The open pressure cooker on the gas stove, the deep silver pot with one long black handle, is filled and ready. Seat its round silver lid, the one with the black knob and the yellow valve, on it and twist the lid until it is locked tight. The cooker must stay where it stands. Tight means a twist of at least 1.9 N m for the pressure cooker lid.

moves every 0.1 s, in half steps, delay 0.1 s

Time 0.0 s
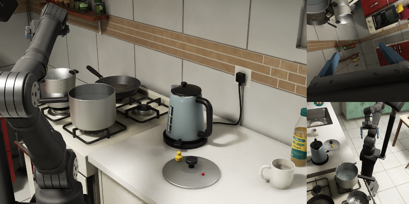C524 R399594619464545582408495462110

hold
R508510500497500494500
R524526498494498486500
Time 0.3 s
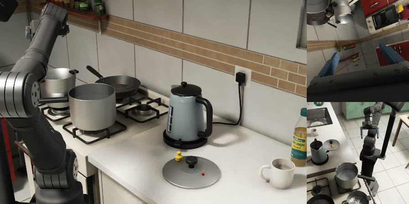C524 R399594619464545582408496462110

R544546496489498475500
R562562491484498465500
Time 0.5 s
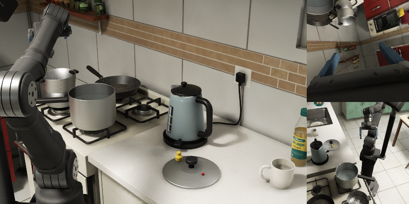C524 R402597619467549580408501461110

R576572486483496458500
R585574483480496455500
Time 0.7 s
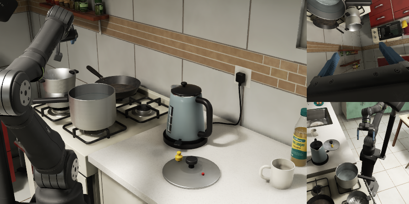C524 R409604618473558577409511460110

R590576480477498452500
R593576480476498451460
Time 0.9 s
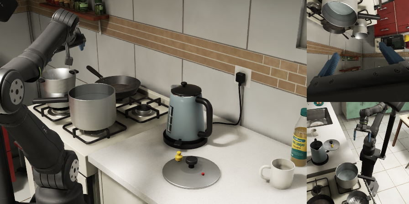C524 R418612616483567572412523458110

R592574481474498455460
R595574484472496455460
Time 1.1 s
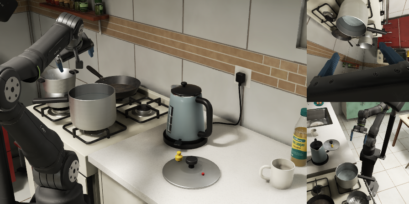C524 R428620614494575566418534454110

R593572485470496456500
R592572487469494458460
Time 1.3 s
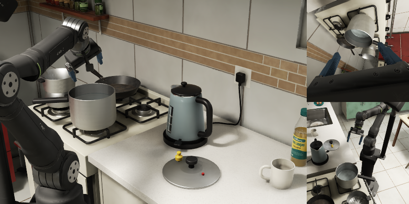C524 R438628612505581558425541449093

R593572488467492459479
R593568488467490462500
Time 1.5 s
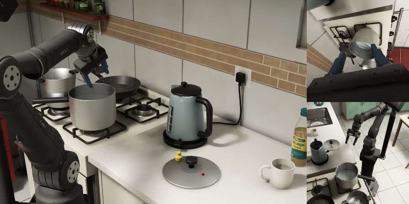C524 R447635611516586549432546442070

R593568488465488465500
R592568487463486466500
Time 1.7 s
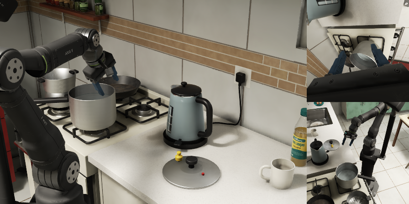C524 R457642610526588540441547434069

R590568485465482470500
R588566483465480473500
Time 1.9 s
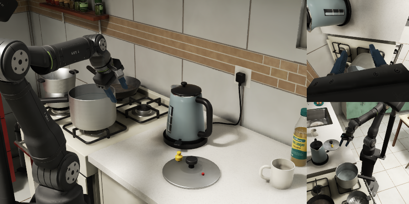C524 R466650608533590529450543425061

R590566477463478478500
R588564471465478482500
